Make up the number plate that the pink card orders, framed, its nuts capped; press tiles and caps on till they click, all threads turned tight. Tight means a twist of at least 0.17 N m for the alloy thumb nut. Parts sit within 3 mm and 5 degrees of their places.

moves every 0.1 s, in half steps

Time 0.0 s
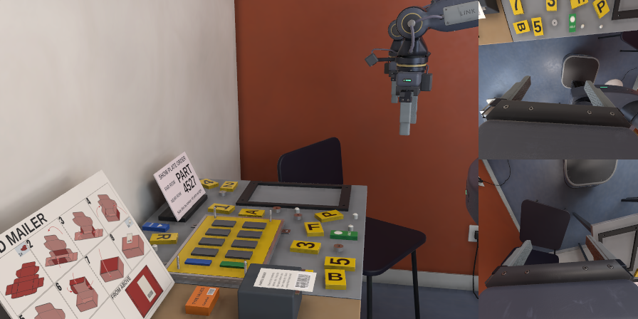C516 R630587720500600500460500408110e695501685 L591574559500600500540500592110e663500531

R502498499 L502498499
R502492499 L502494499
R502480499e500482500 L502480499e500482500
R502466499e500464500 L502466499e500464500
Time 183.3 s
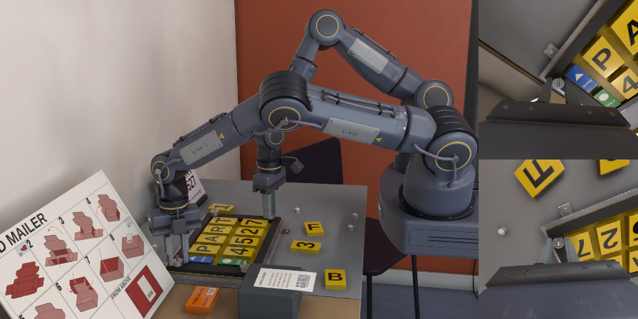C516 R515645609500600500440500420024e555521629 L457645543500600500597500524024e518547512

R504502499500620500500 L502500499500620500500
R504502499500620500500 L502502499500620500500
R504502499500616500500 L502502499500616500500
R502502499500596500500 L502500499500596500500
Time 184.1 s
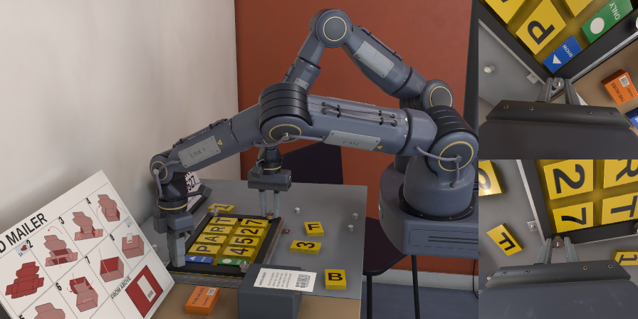C516 R515645608500600500407500536024e556519612 L457645543500600500550500413024e518551507

L504500500
R503500501498502501500
hold
hold
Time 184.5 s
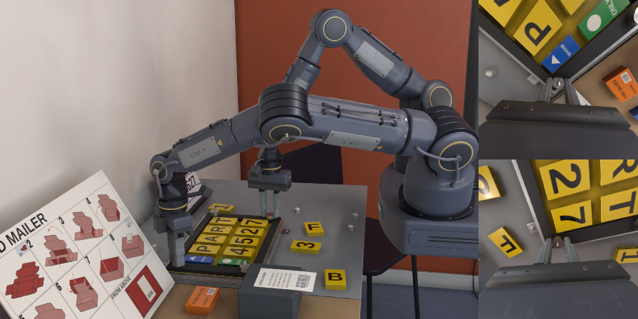C516 R514645608500600500408500538024e556519613 L457645543500600500547500412024e518551507

R503500501500518500500 L504500500500514500500
R503500501500534500500 L504500500500528500500
R502500499500540500500e497504488 L504500500498534501500e498514494
R502500499500540500500 L504500500498534501500
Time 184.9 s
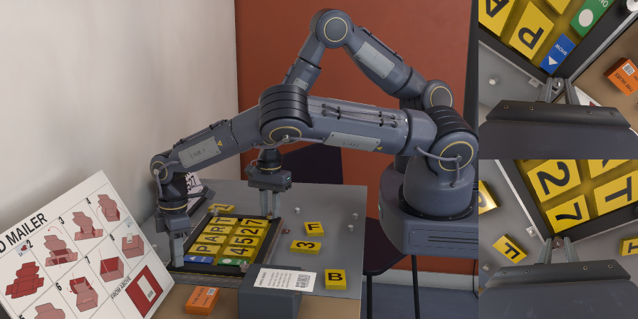C516 R514645608500600500417500556023e556519611 L457645543500600500532500405023e518552506

R503500501500540500500 L504500499500534500500
R504500500500536500500 L504500499499530498500
R504500499500524500500 L504500499499518498500
hold
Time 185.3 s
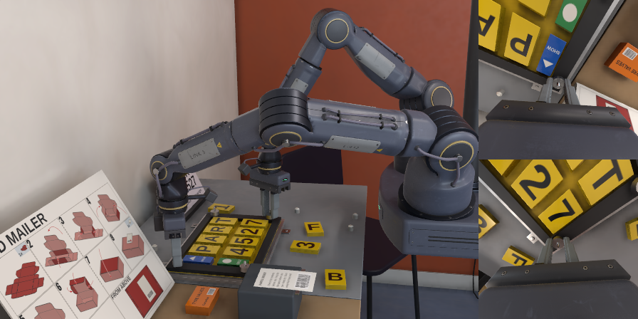C516 R514645608499600500432500573022e557519608 L457645543500600500513500401022e518553505

hold
R504500499500502500510 L504500499500502500510
hold
hold
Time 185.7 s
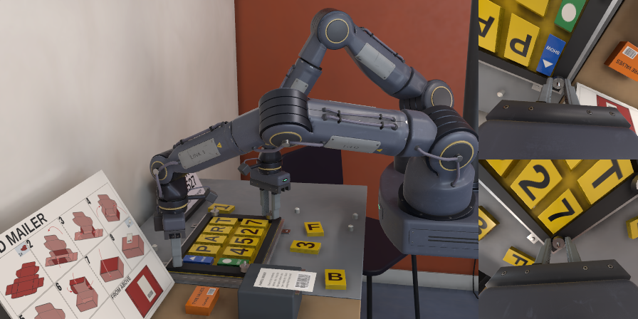C516 R515645608500600500433500574032e557519608 L457645543500600500512500401023e518553505

R502500499
hold
hold
R501496502 L501496504
R501486502 L501486504
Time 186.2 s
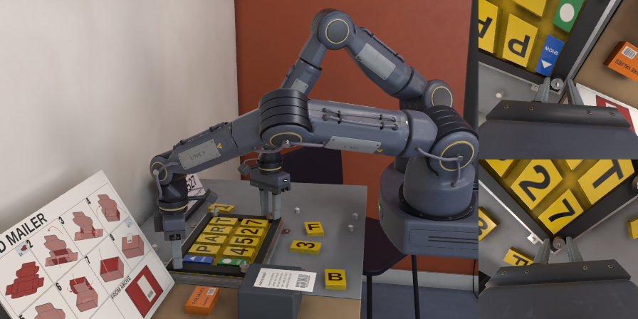C516 R515645608500600500433500574032e557519608 L457645542500600500512500401032e518553505

R503472501500498500493 L505474502499502503493
R506452500500492500500 L520456501498504507500
R513440499500478500500 L530448505498506512500
R525452497500448500500 L506462538498512518500
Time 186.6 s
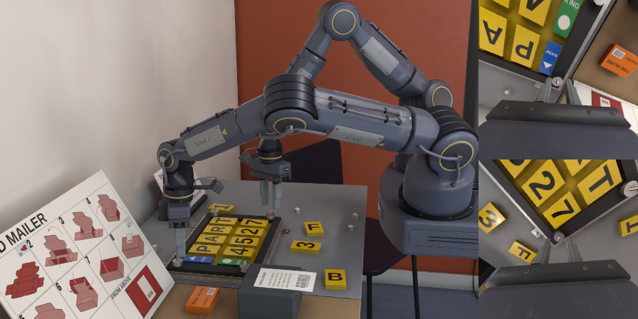C516 R516636608500600500427500569025e562513609 L461637543495600499509500400025e521544502

R535474495500418500500 L472486577500514522500
R539490495499404498500e512482542 L447506596499512520500
R540494493500400500500e511486543 L432512595500508515500
R540494493500402500500e511488539 L435520586500506511500
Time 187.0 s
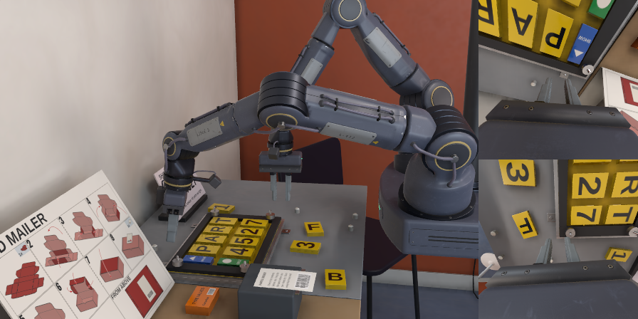C516 R523632607500600500400500508025e566508617 L450637561482598500500500400025e517549516

R542496492500404500500e509492535 L441524575501504508500
R541496490500402500500 L454530559
R539498491500402500500 L470534540500502504500
R540500493500402500500 L485530521
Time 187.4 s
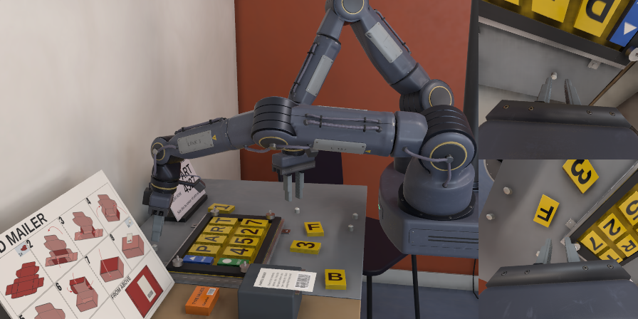C516 R530631605500600500415500447025e568506624 L441642573479598501498500400025e515563532

R540500493500402500500 L494520507
R541500490500402500500 L500508500
R541502490502402499500
R540502493502404499500
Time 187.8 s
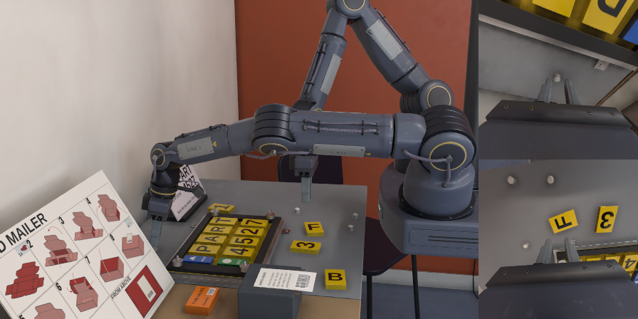C516 R540632603500600500483500401025e570505629 L439646575478597500497500400025e515566534

R540504493499402498500
R539504491499402498500e495510530 L502498499
R539506491500402500500e495510526
R540506493500404500500e494508517
